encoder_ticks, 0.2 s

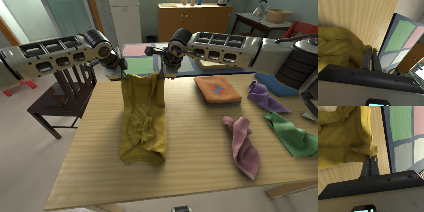R joints 89 26 -93 79 -110 59 -33, 621 -71 917, 51 20 -83, 85 -1 52, 4. L joints 88 27 -90 77 68 -62 -37, 632 100 916, 52 -15 -84, 85 -1 53, 5. Torso joints 359. Base. Head -6 46. Camera 120 -8 1233, 69 -7 -72, -10 -99 0
3061,2339,995,2946,797,2720,1668,4,3047,2353,1019,2926,2823,1343,1626,5,359,0,0,2048,1982,2568

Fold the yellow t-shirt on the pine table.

3075,2382,995,3054,780,2753,1734,0,3058,2399,1024,3034,2812,1305,1684,0,359,0,0,2048,1982,2568
